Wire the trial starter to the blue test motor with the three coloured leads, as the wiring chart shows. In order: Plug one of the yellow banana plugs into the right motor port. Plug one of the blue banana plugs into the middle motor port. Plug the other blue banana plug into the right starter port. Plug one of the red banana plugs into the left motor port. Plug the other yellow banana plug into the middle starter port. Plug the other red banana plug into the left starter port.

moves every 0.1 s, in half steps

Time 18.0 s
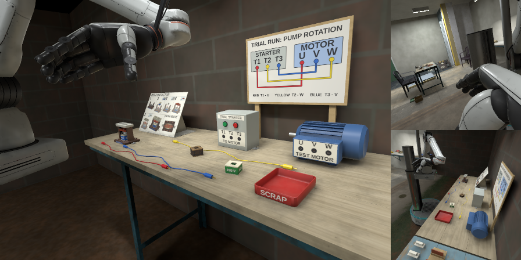C513 R451491359489559420402478498136t521485675i530648677m506649678r482650673l460647646e396420412

R497498500
Ri499500500m500498500
Ri497500500m500473498r500485502l500497502
Ri494500500m501437479r501441491l502469509
Ri493500499m502424446r502417458l509424494
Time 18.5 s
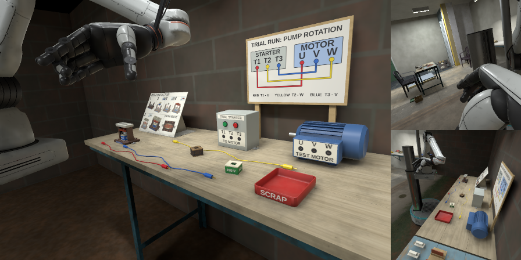C513 R451491359488559420402478498126t521485675i526648677m506615673r482624674l461637651e396420412

Rm503447440r503432425l510415454
Rm502479459r502471436l506448436
Rm501496485r501495468l501487452
Rm500499491l500501483
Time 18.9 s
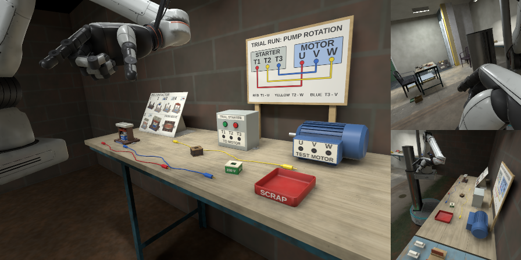C513 R451491359488559420402478498097t521484675i522643678m509562612r485557596l469554590e396420412

Ri500501500m500500493r501500497l501502492
R503500512t500506501i500496500
R510500529t500511501i500490500
R516498541t500514501i500488500
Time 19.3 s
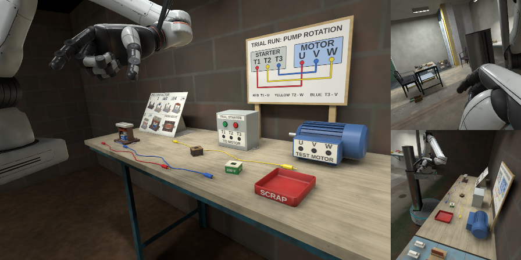C513 R452491363488559420402478498084t522493676i522635678m509562605r486557594l470556585e397421413

R518498542t500513500i500489500
R512500530t500512500i500488500
R504500514t500512500i500488500
Rt500512500i500489500
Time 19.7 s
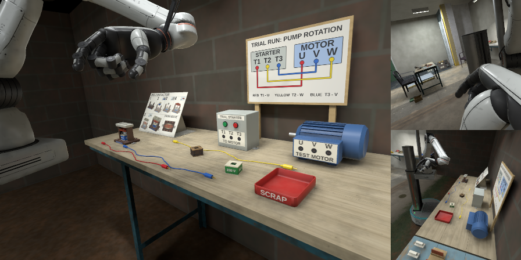C513 R455491368488559420402478498060t522509677i522619678m509562605r486557594l470556585e399423415

Rt500511500i500488494
Rt500509498i500488487
Rt500509493i501488480
Rt500510485i502490485
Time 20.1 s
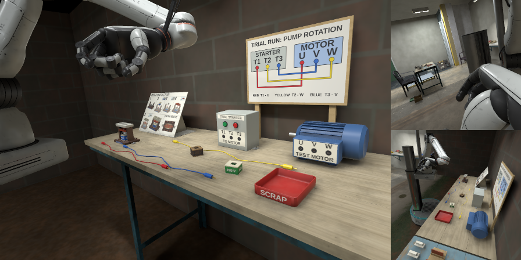C513 R455491368488559420402478498037t522523672i523602660m509562605r486557594l470556585e399423415

R494496501t500507486i502490492
Rt500504490i501490498
Rt501507492i500495500
Rt502512494i500495500
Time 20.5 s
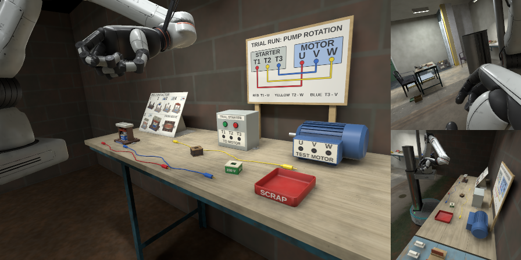C513 R455491368489559420402478498023t522533657i524592657m509562605r486557594l470556585e399422415

Ri500496500
Rt501507499
Ri500498500 B499498500
B496493500
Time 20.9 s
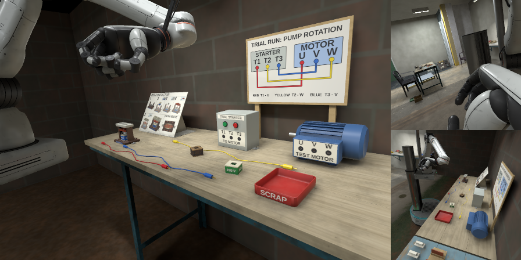C513 R455491368489559420402478498013t524542655i525589657m509562605r486557594l470556585e399422415

Rt500502500 B492485500
Rt500499500 B487476500
Rt501502499i501496499m500500499r500500499l500500499 B483468500
Rt500501500i500499500m500500501r499500500l500499500 B479461500
